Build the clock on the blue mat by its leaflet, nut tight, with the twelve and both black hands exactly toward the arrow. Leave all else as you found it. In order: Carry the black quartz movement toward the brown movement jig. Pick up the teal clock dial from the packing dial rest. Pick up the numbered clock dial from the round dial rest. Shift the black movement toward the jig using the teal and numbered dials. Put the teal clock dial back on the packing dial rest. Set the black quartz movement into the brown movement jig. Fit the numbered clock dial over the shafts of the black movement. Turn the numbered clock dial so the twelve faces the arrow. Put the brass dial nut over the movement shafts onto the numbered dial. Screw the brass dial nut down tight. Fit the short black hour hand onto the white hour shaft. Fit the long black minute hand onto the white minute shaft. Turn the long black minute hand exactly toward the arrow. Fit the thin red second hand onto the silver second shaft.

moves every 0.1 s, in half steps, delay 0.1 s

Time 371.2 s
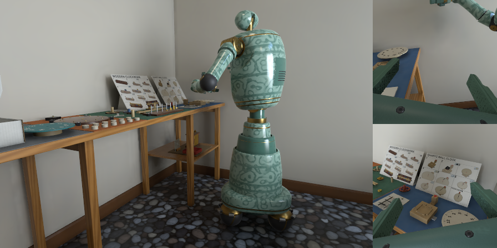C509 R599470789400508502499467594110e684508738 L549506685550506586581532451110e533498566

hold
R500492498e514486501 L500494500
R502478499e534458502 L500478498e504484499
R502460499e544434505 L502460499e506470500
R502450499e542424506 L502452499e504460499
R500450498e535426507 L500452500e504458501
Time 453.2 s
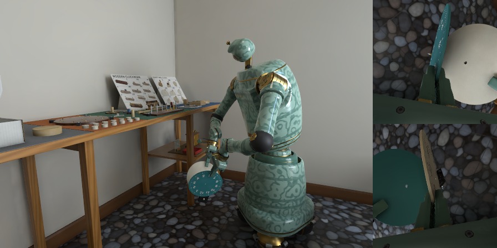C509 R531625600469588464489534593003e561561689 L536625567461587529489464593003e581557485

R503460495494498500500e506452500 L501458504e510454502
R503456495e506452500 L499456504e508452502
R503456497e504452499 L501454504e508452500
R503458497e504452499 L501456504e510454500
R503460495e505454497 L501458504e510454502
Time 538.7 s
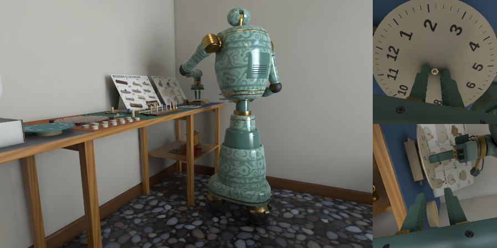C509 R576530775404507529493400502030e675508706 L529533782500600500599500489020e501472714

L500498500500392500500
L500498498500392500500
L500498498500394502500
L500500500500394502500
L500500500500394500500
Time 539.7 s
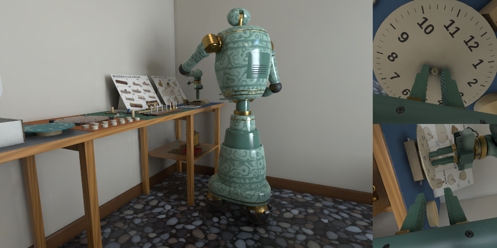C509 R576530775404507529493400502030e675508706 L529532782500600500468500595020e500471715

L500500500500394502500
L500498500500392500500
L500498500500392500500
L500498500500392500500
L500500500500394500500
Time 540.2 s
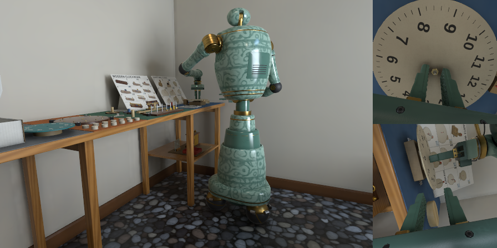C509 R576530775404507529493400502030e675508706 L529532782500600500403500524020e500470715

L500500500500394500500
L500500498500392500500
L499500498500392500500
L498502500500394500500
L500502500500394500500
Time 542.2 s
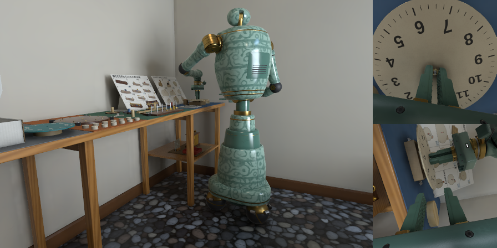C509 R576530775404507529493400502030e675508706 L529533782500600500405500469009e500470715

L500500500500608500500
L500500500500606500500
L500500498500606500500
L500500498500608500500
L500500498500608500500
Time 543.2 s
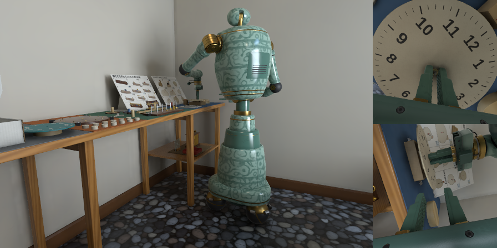C509 R576530775404507529493400502030e675508706 L529533781500600500522500598009e501471715

L498500500500606500500
L498500500500608500500
L500500500500608500500
L500500500500608500500
L500500500500606498500
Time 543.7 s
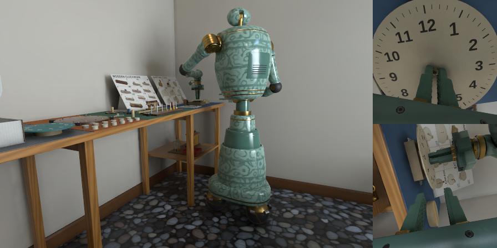C509 R576530775404507529493400502030e675508706 L529533781500600500594500534009e501472715

L500500500500606498500
L500498500500608500500
L500498500500608500500
L500498500500606500500
L500496500500600500511
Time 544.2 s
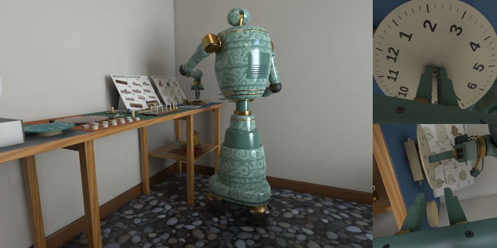C509 R576530775404507529493400502030e675508706 L529533782500600500580500440009e501472714

L500496500500564500500
hold
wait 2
L500500498500500500500
hold
hold
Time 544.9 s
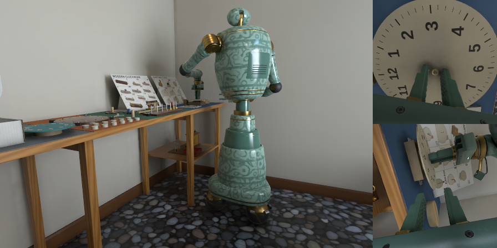C509 R576530775404507529493400502030e675508706 L529533781500600500568500426020e501472714

hold
L500498500500456500500
L500498500500410500500
L500498500500394500500
L500498498500394500500
L500498498500392500500
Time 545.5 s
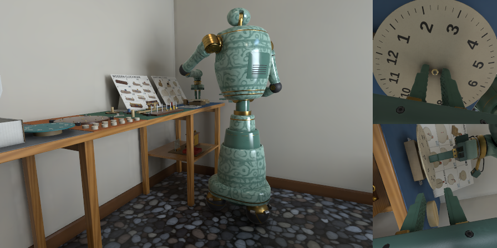C509 R576530775404507529493400502030e675508706 L529533782500600500598500479020e501472714

L500498500500392502500
L502498500500394502500
L502498500500394500500
L500500500500392500500
L500500500500392500500
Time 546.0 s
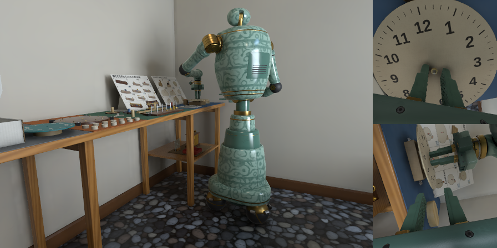C509 R576530775404507529493400502030e675508706 L529532782500600500563500578020e501471715

L502500500500394500500
L500498500500394502500
L500498500500392502500
L500500498500392500500
L500500498500394500500
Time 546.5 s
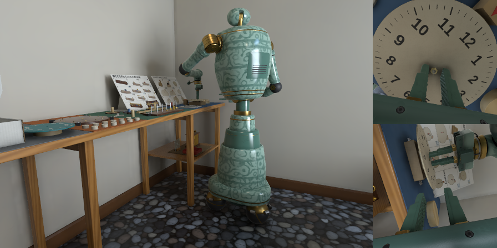C509 R576530775404507529493400502030e675508706 L529532782500600500468500595020e500470715

L500498500500394500500
L500498502500392500500
L500500500500392500500
L500500500500392500500
L498498500500394500500
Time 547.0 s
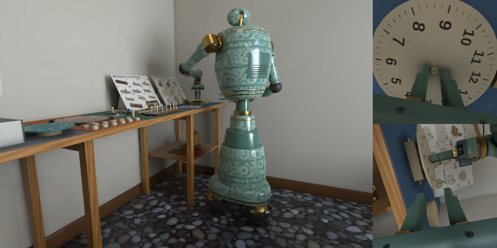C509 R576530775404507529493400502030e675508706 L529533782500600500406500534020e500470715

L499498498500394500500
L500500498500392500500
L500502500500392500500
L500500500500394500500
L500500498500394500500
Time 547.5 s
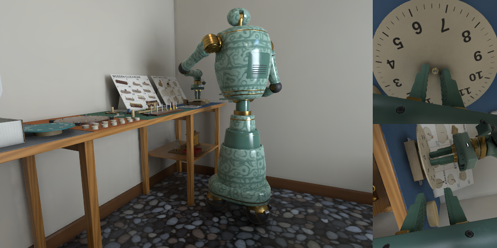C509 R576530775404507529493400502030e675508706 L529533782500600500420500439020e500469716

L500500498500400500500
L500500500500436500500
L500500500
hold
hold
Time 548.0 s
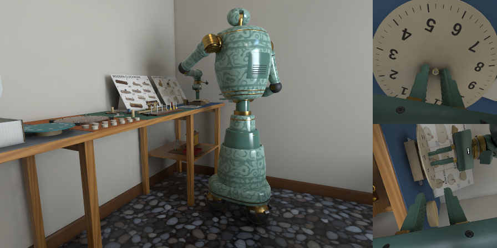C509 R576530775404507529493400502030e675508706 L529533782500600500467500406020e499468716

L500500500500500500480
hold
hold
hold
L500498498500508500500
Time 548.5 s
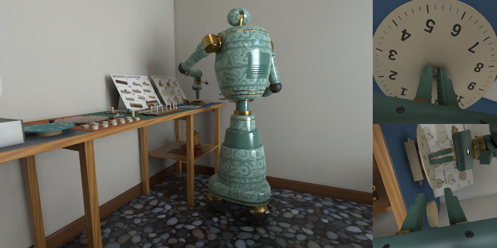C509 R576530775404507529493400502030e675508706 L529533782500600500467500406009e500468716

L500500498500544500500
L500500500500584500500
L500500500500602500500
L500500500500604500500
L500500500500606500500
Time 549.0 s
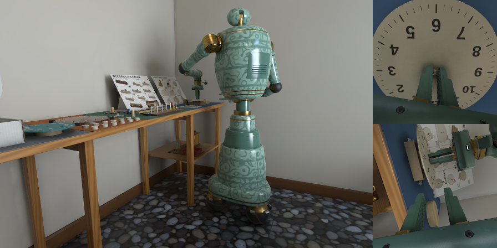C509 R576530775404507529493400502030e675508706 L529533782500600500413500450009e500469715

L500500500500606500500
L500500500500606500500
L500500500500606500500
L500500500500606500500
L500500498500606500500
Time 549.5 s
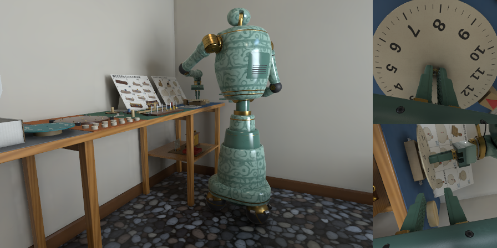C509 R576530775404507529493400502030e675508706 L529533782500600500411500545009e501470715

L500500498500606500500
L500500498500606500500
L500500500500606500500
L500500500500606498500
L500500500500606498500
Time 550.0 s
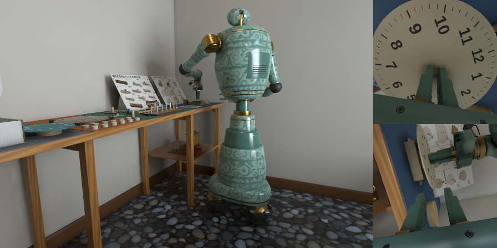C509 R576530775404507529493400502030e675508706 L529533782500600500489500599009e501471715

L500502498500606500500
L500502498500606500500
L500502498500606500500
L500502498500606500500
L500502498500606500500
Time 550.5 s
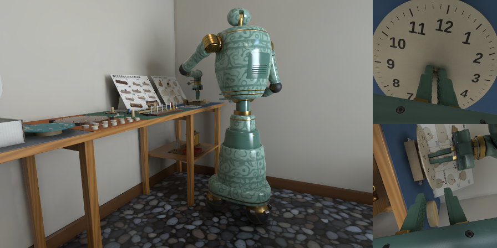C509 R576530775404507529493400502030e675508706 L529533782500600500577500564009e501472715

L500502498500606500500
L500502498500606498500
L500502500500606498500
L500502500500606500500
L500502500500606500500
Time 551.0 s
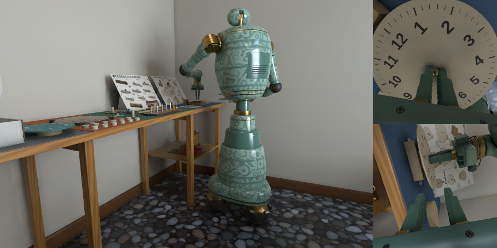C509 R576530775404507529493400502030e675508706 L529533782500600500596500471009e501472714

L500502500500600500500
L500502498500562500500
L499502498500524500500
hold
hold
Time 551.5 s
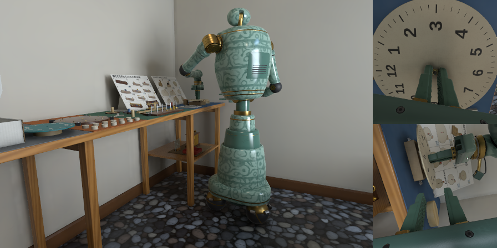C509 R576530775404507529493400502030e675508706 L529533782500600500572500430010e501473714

L500502500500500500510
hold
L500502498
hold
L500500498500500500540
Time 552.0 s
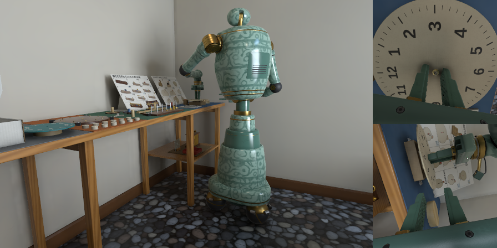C509 R576530775404507529493400502030e675508706 L529533782500600500571500430020e501472714

L500490498500500500540
L500482498500498500540
L500484500500498500540
L500494500500500500540
L500506500500500500520
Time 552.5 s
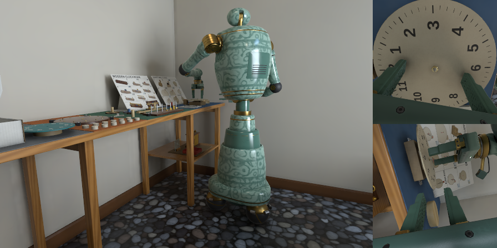C509 R576530775404507529493400502030e675508706 L529531781500600500572500430110e500471714

L500512500
L500514500
L500510500
hold
hold
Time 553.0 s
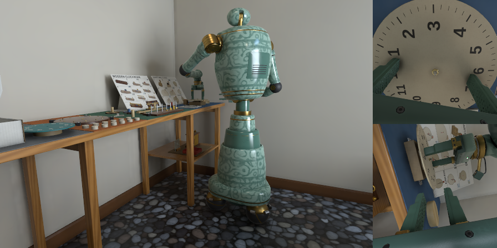C509 R576530775404507529493400502030e675508706 L529533782500600500572500430110e501472714

L500502498500494500500
L500502498500488500500
L500502500500490500500
hold
hold
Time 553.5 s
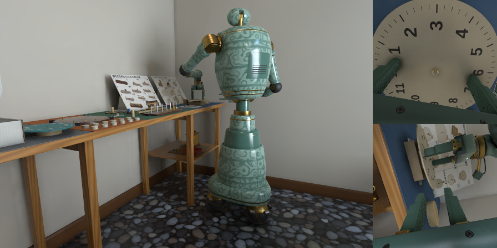C509 R576530775404507529493400502030e675508706 L529533782500600500576500435110e501472714

L500496498
L500486498500500500460
L500472494500500500460
L496462483504498501460
L491468461516496504460
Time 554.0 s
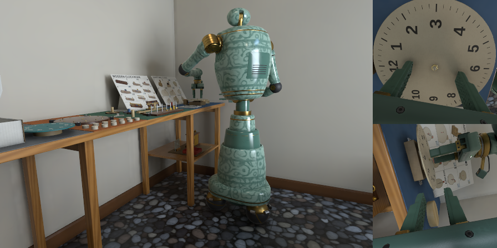C509 R576530775404507529493400502030e675508706 L529528780500600501576501435070e498471713

L486480441527494507460
L484492426533492508460
L484496418533490506500
L483498411530490505500
L483498405524492504460
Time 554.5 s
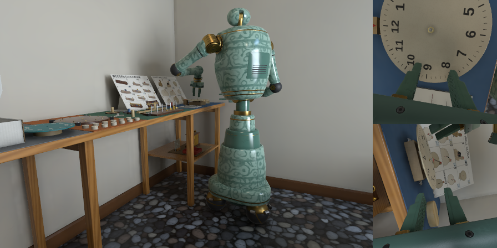C509 R576530775404507528493400502030e675508706 L524525760492595529580524445030e483473687

L484498401515492500470
L485498397505490497500
L485502395493490494500
L485506395484490492500
L484518399475490492500
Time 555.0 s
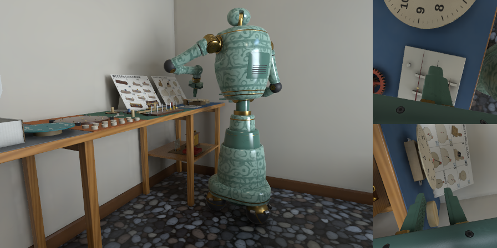C509 R576530775404507529493400502030e675508706 L520525733492595531585522453000e475466662

L488534408469490490500
L492554434466490489500
L497566462466492489500
L500558484473494493500
L500542494483496496500
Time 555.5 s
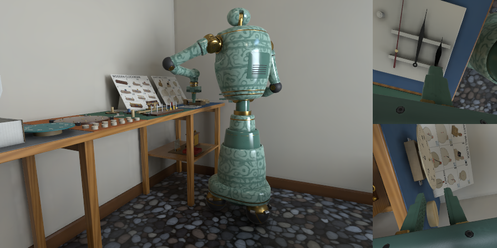C509 R576530775404507529493400502030e675508706 L518539718499600504590502456000e475466660

L501524496
L500512498
L499504498
L497500495
L496500493
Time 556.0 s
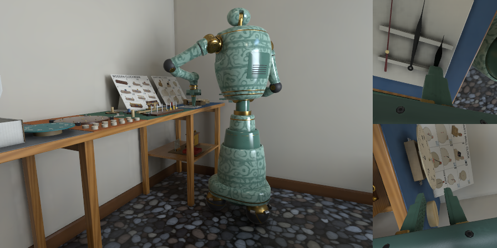C509 R576530775404507529493400502030e675508706 L518542717500600500590500457000e476468660

L496500493
L499494496
L501488496500500500520
L496480491
L491478485
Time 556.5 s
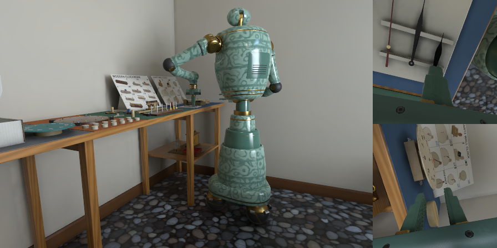C509 R576530775404507529493400502030e675508706 L517539714500600500590500457020e475466658

L495484488
hold
hold
hold
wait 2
L500508500
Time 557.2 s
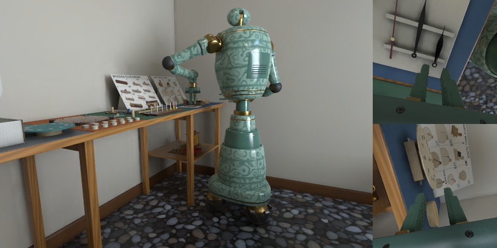C509 R576530775404507529493400502030e675508706 L516538713500600500590500457020e474464657

L498518500
L498520500
L500516500
L500510500
L500508500
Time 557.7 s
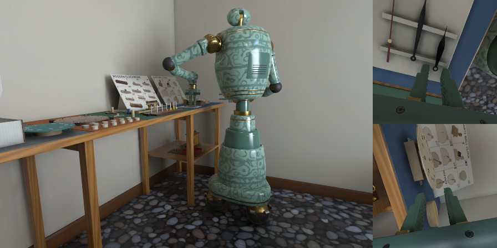C509 R576530775404507529493400502030e675508706 L516542714500600500590500457020e475466657

hold
L500502500500502500500
L500500500500502500488
hold
hold
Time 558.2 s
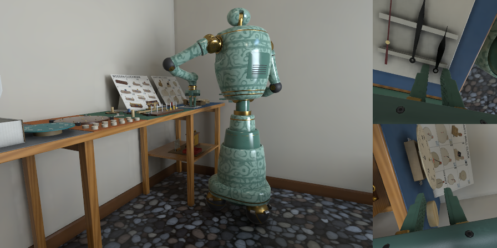C509 R576530775404507529493400502030e675508706 L516543714500600500590500456008e475466657

hold
L500498500
L500492500
L500484500500498500500
L502470500500490500500
L502456500500482502500
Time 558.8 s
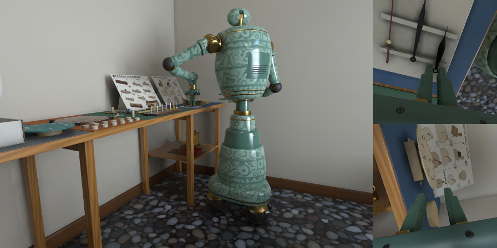C509 R576530775404507529493400502030e675508706 L516541714500600500591500458008e475465657

L502446509500472502500
L503444519500466500500
L507454537498464500500
L512466552498466500500
L514482561500466500500
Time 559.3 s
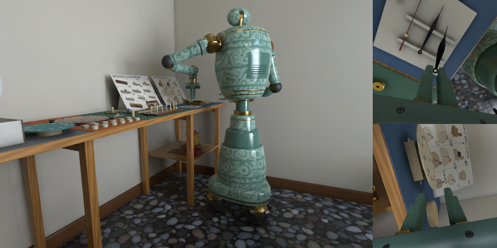C509 R576530775404507529493400502030e675508706 L518527721500600500599500488008e474463664

L514492565500464500500
L514498565500464500500
L513500565500464500500
L513500565502464500500
L514500565502464500500
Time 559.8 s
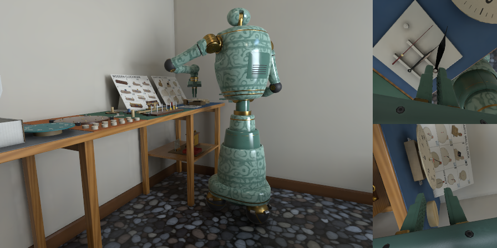C509 R576530775404507529493400502030e675508706 L521526737500600499598500518008e478467681

L514500565500466500500
L515500564500466500500
L513498563502464500500
L513498565501464502500
L513500565501464502500
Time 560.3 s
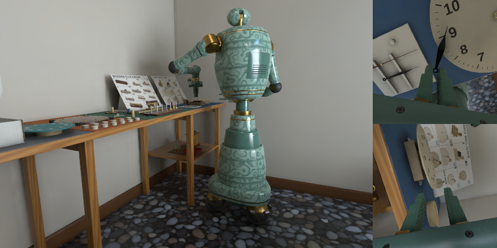C509 R576530775404507529493400502030e675508706 L524526755500600500587500550008e484469696

L514500565502464500500
L513500565502466500500
L513498565502466500500
L515502564500464500500
L514506561500466500500
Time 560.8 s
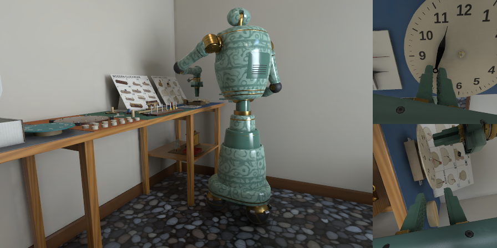C509 R576530775404507529493400502030e675508706 L528526772500600499566500575008e494468710

L509512546502474500500
L506516526502482500500
L501510511
L499502504502498500500
L500500500
